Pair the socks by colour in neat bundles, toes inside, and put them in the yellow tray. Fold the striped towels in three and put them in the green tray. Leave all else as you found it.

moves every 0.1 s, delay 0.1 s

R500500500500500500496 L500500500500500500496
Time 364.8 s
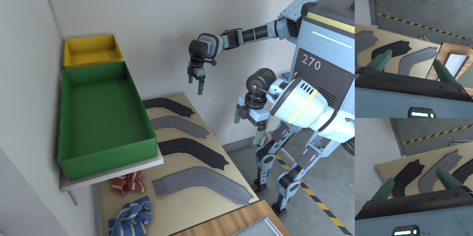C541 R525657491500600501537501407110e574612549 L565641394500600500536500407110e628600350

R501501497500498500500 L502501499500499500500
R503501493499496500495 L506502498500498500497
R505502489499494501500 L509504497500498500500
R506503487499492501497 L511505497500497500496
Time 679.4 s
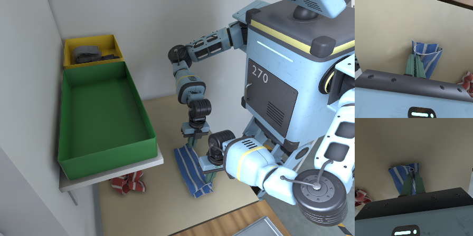C541 R517685415488599496594513530009e503611490 L531684370487599496406486470002e580608310

R484476498498497506500 L489476500498497506500e494487499
R485478498498498506500 L489478500498497506500
R489483499499498504500 L491483500498498504500
R492488499499498503500e496490501 L495489500498499503500
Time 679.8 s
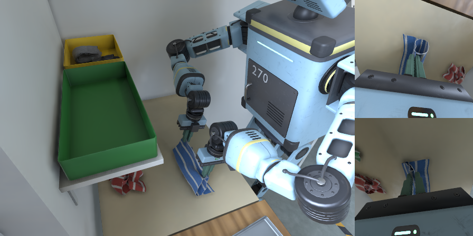C541 R511674414479598492592522533009e501605491 L527674370479597492409478466002e578603309

L498495500
R499499500
hold
hold
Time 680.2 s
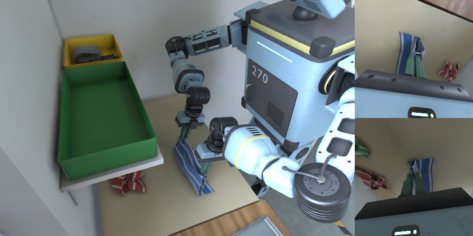C541 R509672414478597491591524534009e500604491 L526671370477597490409475466002e578603309

hold
hold
hold
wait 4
R496491499499500503500 L495491498499499503500
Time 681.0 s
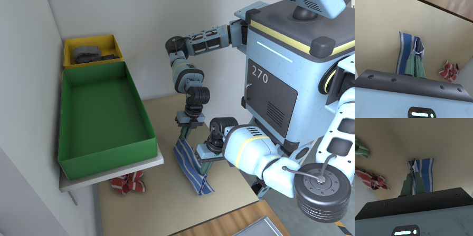C541 R509672414478597491591524534009e500604491 L526671370477597490409475466002e578603309

R491480498498500506500 L490480497498499506500
R486471497498500508500 L487471497498500508500
R485467496498500509500 L485466496497500509500
R483462496497500510500 L484462496496499510500
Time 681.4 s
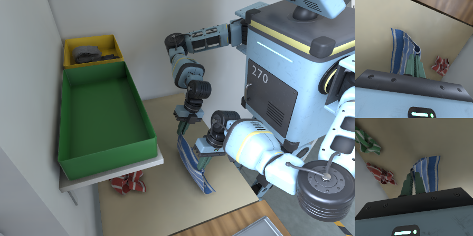C541 R504661412467594487587535533009e499598492 L521660368467593487413464466002e577598308

R483459496496499511500 L484459496496499511500
R485458497496499511500e497476503 L485458497496500512500e496478499
R487458497496500511500 L486459497496500512500
R488459497496500511500 L488460497496500511500
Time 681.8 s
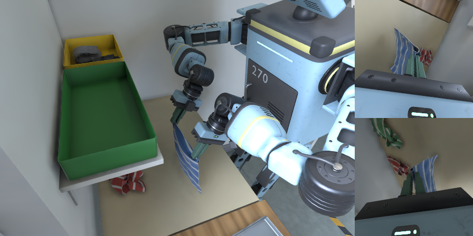C541 R497642410452586481580552531009e497588493 L514641366451585481421448469002e576589307

R489460498496500511500 L490460497496499511500
R490458499496500512500 L490458498495499511500
R491457499496500512500 L490458499495500512500
R492458499496500512500e500477500 L491458498496500512500e499479500
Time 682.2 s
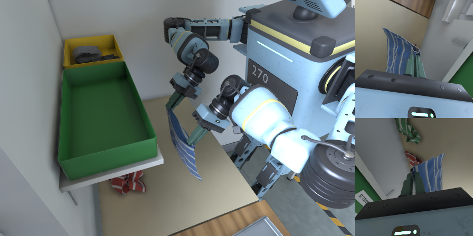C541 R493623409438575475569567527008e497580494 L510622366438574475431433472002e574582308

R493458498496500511500 L492458498496500511500
R493457499497500510500 L492458498496500510500
R493458500497501509500 L492459499496500509500
R493460500497501508500 L493459500497500508500
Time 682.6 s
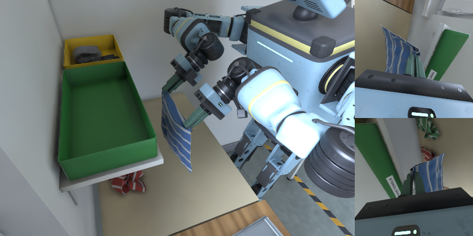C541 R489604409428563471558578523008e497571495 L507604365428562471442422477002e574573308

R494461500498500507500 L494460500497500507500
R495461500498500506500e504479504 L495462500497500506500e501479503
R496462501498500505500 L495462500498500506500e502479503
R496462501498500505500 L495462501498500506500e501481503
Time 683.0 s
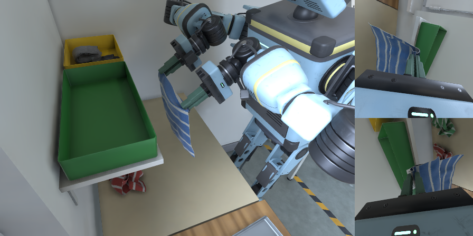C541 R487587409422554469551584520008e499562496 L504586365422554469450416480002e574564310

R496464501498500505500 L496464501498500505500e500483504
R496462501498500505500 L495462501498500505500e501482504
R495462501498500505500 L495461501498500505500e502482505
R495463501498500504500 L494462501498500505500e502483505
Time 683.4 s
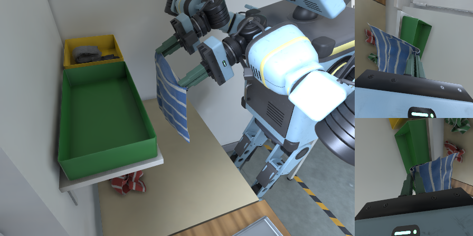C541 R485570409418547467544588517008e501555497 L502569365418547467456412483002e575556312

R494461501498500504500 L493462500499500505500e502483506
R492460501499500504500 L491460500499500504500
R490456500499500504500 L489455500498500504500
R487454499499500504500 L487454499498500504500
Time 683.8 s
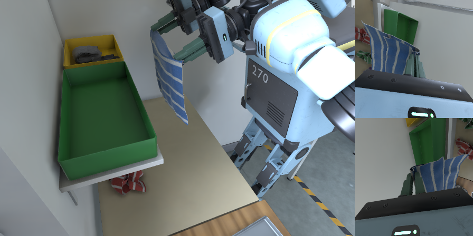C541 R481552409416542467539591515008e503548498 L499551365416542466461409485002e575548315

R485455499498500504500 L484455499499500504500
R483463498498500504500 L482462497499500504500
R481472497499500503500 L480471497499500504500
R476483494500500500500e502494495 L476483494500500501500
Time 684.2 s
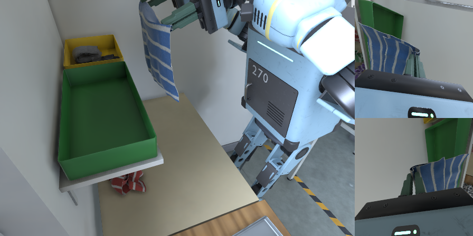C541 R474536408414537466534593513008e505543497 L491534364414537465466407486002e574543320

R471490492501500497500 L471490492501500498500e494495510
R466495490501500496500 L466495490501500497500
R465495489501500496500 L465495490501500497500
R471498491501500497500 L471498491501500497500
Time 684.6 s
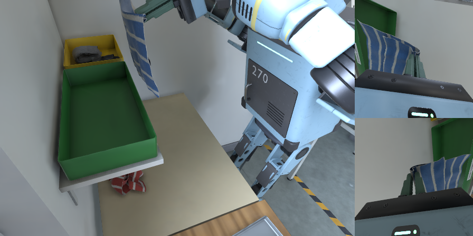C541 R459532404416542467539591515008e505542491 L477531360416542466461409485002e570542325

R480499494 L479499493501500498500
R490500497500500499500 L490499497
hold
hold
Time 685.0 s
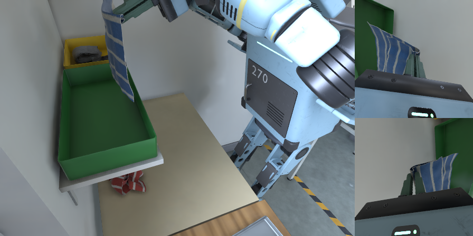C541 R454532402417544467541590516008e505543488 L472531358416543466460410484002e567542328

hold
hold
hold
hold
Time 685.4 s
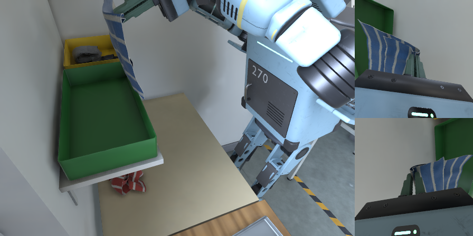C541 R454532402416544467541590516008e505543488 L472531358416543466460410484002e567542328

hold
hold
hold
hold
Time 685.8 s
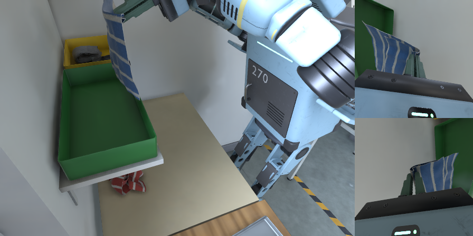C541 R454532402416544467541590516008e505543488 L472531358416543466460410484002e567542328

hold
hold
hold
hold
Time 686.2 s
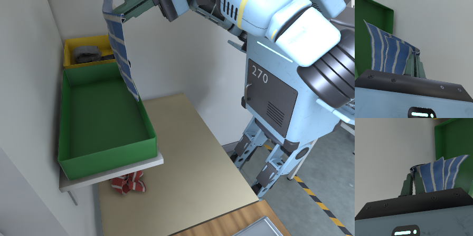C541 R454532402416544467541590516008e505543488 L472531358416543466460410484002e567542328

hold
hold
hold
hold
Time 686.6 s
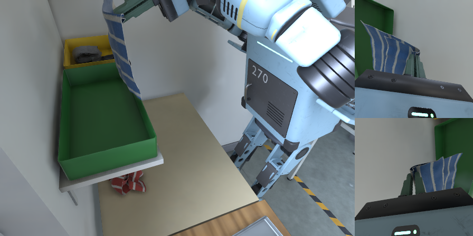C541 R454532402416544467541590516008e505543488 L472531358416543466460410484002e567542328

hold
hold
hold
hold
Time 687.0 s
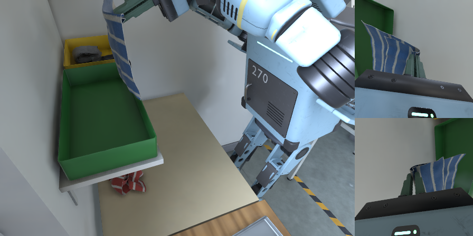C541 R454532402416544467541590516008e505543488 L472531358416543466460410484002e567542328

hold
hold
hold
hold
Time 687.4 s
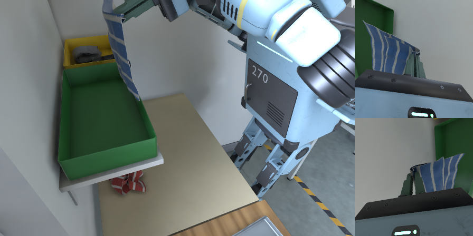C541 R454532402416544467541590516008e505543488 L472531358416543466460410484002e567542328

hold
hold
hold
hold
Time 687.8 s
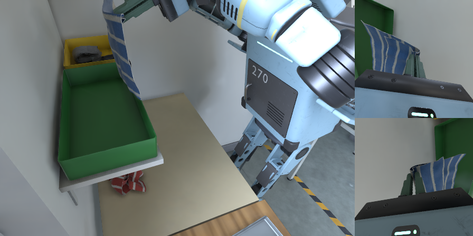C541 R454532402416544467541590516008e505543488 L472531358416543466460410484002e567542328

hold
hold
hold
hold
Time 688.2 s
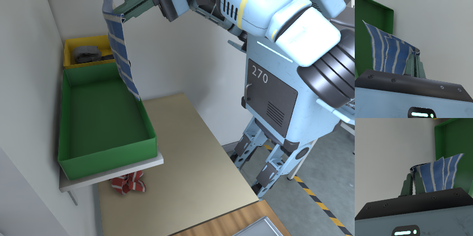C541 R454532402416544467541590516008e505543488 L472531358416543466460410484002e567542328

hold
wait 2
R499511499501500498500 L499512499501500498500
R498524499502500495500 L498524499502500495500
R496533499503500494500 L496533498502500493500
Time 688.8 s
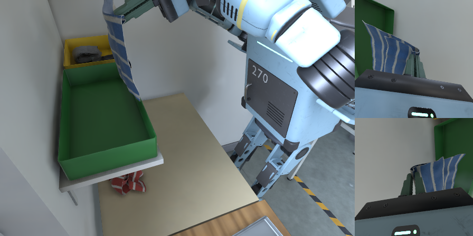C541 R454535402417546467543589517008e504545488 L472534358417546467458411483002e567544327

R495536498503500493500e495513502 L495537498502500493500
R494537498502500493500e495512501 L494538498502500493500
R493535497502500493500e495513499 L493535497503500494500
R490531496502500494500e496512497 L490531496503500494500
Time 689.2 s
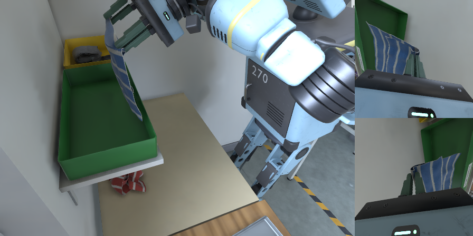C541 R452551401423555469552583520008e501550488 L469550357423555469449417480002e564551325

R486527494502500495500 L487526495502500495500
R484522494501500496500 L484522494501500496500
R483519494501500497500 L482519494
R482515493501500498500 L482514493501500498500
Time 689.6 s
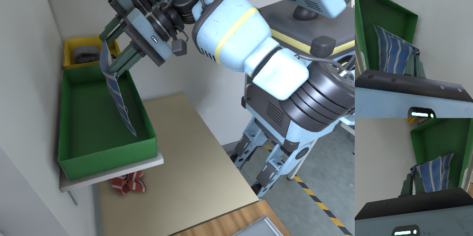C541 R445562398427562471558579522008e500555485 L463561354427561470443421477002e561555327

R481513492 L482513493501500498500
R481512493500500498500 L481512493501500498500
R481513493501499498500 L481512493e493503511
R480513493501500498500 L480513493501500498500e493503512
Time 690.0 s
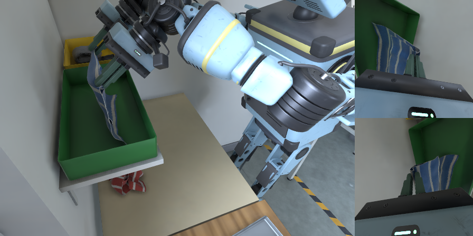C541 R437568395429564471560577523008e500558479 L455567351429564471441423476002e558558331

R480515492501500498500 L480514493501500498500e491504515
R480517492501500497500 L480516493501500497500
R481512493500500498500 L480512493
R486512495500500498500 L485511494500500498500
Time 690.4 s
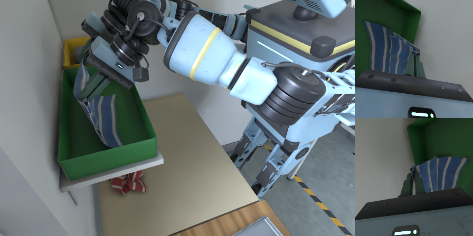C541 R428575391431567472563574525008e501560471 L446573347431567472438426475002e553560339

R490509497 L490508496
R495502498 L495502499
L499501500
hold
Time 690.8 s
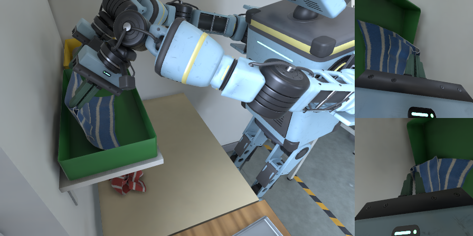C541 R425578390432568473564573525008e501561468 L442577346432568472437426475002e552561343

hold
hold
hold
L500499500
hold
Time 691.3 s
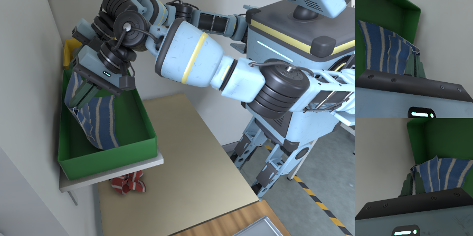C541 R425578390432568473563573525008e501561468 L442577346432568472437426475002e552561342

L500499500
hold
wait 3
R504501500502500496500 L504500500502500496500
R507501501503500492500 L507501501504500492500
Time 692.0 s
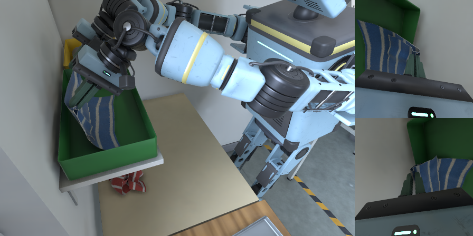C541 R425578390434570473565571526008e502561467 L443576346433570473435428474002e552560343

R510502501504500489500 L510502501504500489500
R513505502504500488500 L513505503504500488500
R515507503504500488500 L515507503504500488500
R516509503505500488500 L516509503504500488500
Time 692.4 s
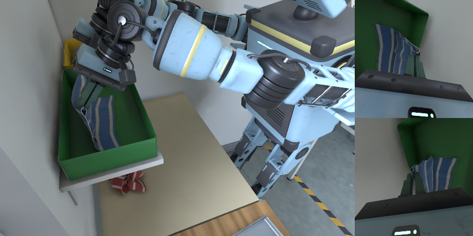C541 R430580391446582478576558530009e504559462 L448578347446581478424442470002e550558348

R517512503505499487500 L517511504505500487500
R517514504505500487500 L517513504505500487500
R517517505504500488500 L517516504504500488500
R516519504504500489500 L517519504504500489500
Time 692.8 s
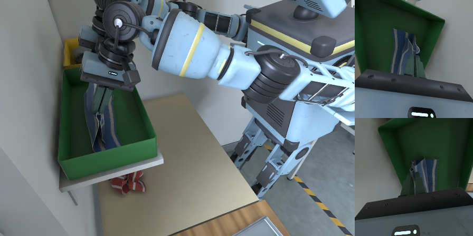C541 R438586393463591485585540534009e505559458 L455584349462591485415459467002e549558351

R514521504504500491500 L516521503504499490500
R513520502503500492500 L514521502503499491500
R511520502503500493500 L511521502502500493500
R509520501502500494500 L509520501502500495500
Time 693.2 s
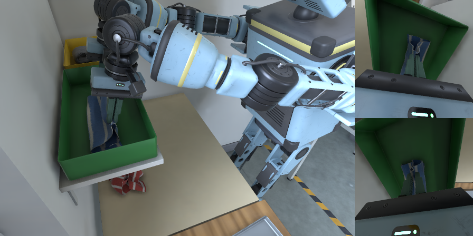C541 R444595394475596490589527535009e505563457 L461593350474596489411472464002e549563348

R507519500501500496500 L507519500502500496500
R505518500501500497500e497506504 L506517500501500497500
R503515499 L504515499501500498500
R502510499 L503512499
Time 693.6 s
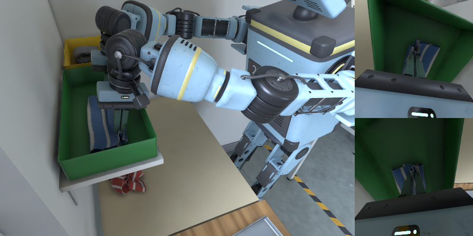C541 R446603394479597491591523536009e503566458 L464601350479597491410477464002e550568344

R501506499 L501506499
hold
L500500500500500499500
hold
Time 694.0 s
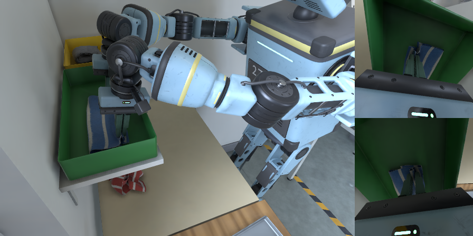C541 R446604394479597491590523536009e503567459 L464603350479597492410477464002e550568344

hold
L500500500
R500498500 L500499500500500501500
R498490499499500503500 L498490499499500503500e504493495
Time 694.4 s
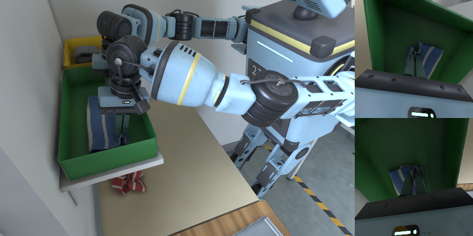C541 R446604394479597491591523536009e503567459 L464602350479597491410477464002e550568343

R496480499498500506500 L496481498498500506500
R494473499497500509500 L493473498496500509500
R492470497496500511500 L491471497496500511500
R488469495495500513500 L487468495495500513500
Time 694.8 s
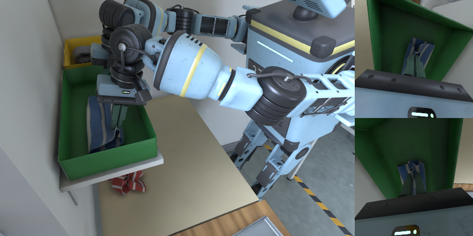C541 R444593393467593487587535535009e503563462 L461592349467593486413464465002e552564341

R483469494494501514500 L483469494495500514500
R480474493494501514500 L480473493495500514500
R479479493495500513500 L479480493495500513500
R480488492496500511500 L479488493496500512500
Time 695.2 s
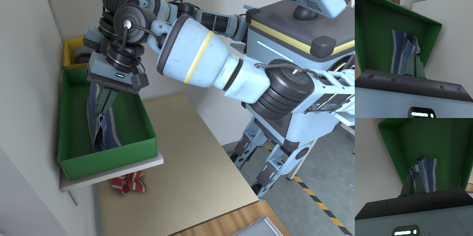C541 R435582390449583479578555530009e503560463 L453580346449583479423445469002e552560341

R480496492497500510500 L480495493497500510500
R481500493497500508500 L481499492497500508500
R482499494498500506500 L482499493497500507500
R486499495498500505500 L486499495498500505500
